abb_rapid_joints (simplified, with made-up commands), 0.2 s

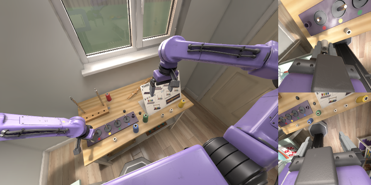R joints 157 56 44 122 -22 -104 84, 390 -231 429, 0 0 -100, 0 -100 0, 94. L joints 130 28 19 127 -73 -38 59, 373 207 143, 0 0 -100, -40 -92 0, 26. Torso joints 830. Base. Camera 124 -25 783, 62 -20 -76, -31 -95 0
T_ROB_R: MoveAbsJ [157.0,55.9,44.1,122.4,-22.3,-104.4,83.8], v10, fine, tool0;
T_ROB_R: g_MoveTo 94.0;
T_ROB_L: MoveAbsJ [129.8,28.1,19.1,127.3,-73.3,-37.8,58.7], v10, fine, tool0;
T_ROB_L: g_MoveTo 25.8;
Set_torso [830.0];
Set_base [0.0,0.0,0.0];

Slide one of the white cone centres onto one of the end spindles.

T_ROB_R: MoveAbsJ [157.0,55.9,44.2,122.2,-22.2,-104.5,83.7], v10, fine, tool0;
T_ROB_L: MoveAbsJ [130.4,29.7,21.2,123.6,-65.2,-42.3,53.1], v150, fine, tool0;
T_ROB_L: g_MoveTo 21.2;
Set_torso [829.1];
Set_base [-0.1,0.0,0.0];
